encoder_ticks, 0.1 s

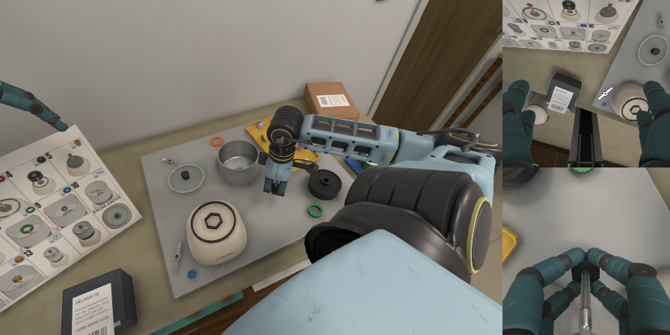R joints -34 65 19 126 -117 87 87, 323 -387 95, 1 0 -100, -46 89 0, 1, tips 19 -9 130, 19 8 131, -19 7 131, -19 -8 131. L joints 110 -13 -105 21 -65 102 -56, 577 1 380, 0 0 -100, 0 -100 0, 112, tips 19 66 131, 19 -66 131, -19 -66 131, -19 66 131. Torso joints 817. Base. Head -46 50. Camera 106 -59 652, 44 -46 -77, -72 -69 0
1656,2789,2260,3476,711,3037,3040,1,19,-9,130,19,8,131,-19,7,131,-19,-8,131,3303,1900,856,2289,1309,3205,1414,112,19,66,131,19,-66,131,-19,-66,131,-19,66,131,817,0,0,2048,1520,2621

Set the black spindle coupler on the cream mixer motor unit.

2008,2809,1942,3522,725,3110,3186,0,18,-1,127,19,-5,124,-19,-5,125,-19,7,124,3305,1906,857,2302,1310,3202,1419,112,19,66,131,19,-66,131,-19,-66,131,-19,66,131,817,0,0,2048,1520,2622
